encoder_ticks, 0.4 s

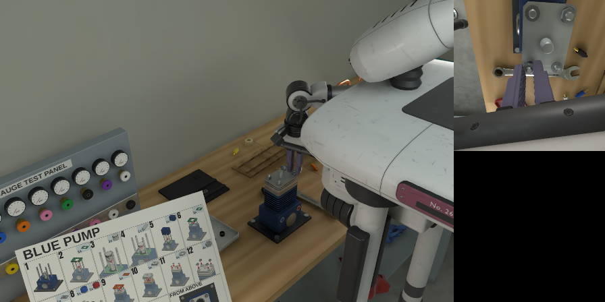R joints 101 109 -70 141 -62 87 116, 495 -110 1009, 0 1 -100, 96 29 1, 12. Torso joints 625. Base. Camera -176 713 1751, 64 -55 -54, -67 -74 -3
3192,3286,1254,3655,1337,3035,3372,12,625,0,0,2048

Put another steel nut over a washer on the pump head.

3197,3300,1245,3656,1339,3022,3644,27,626,0,0,2048
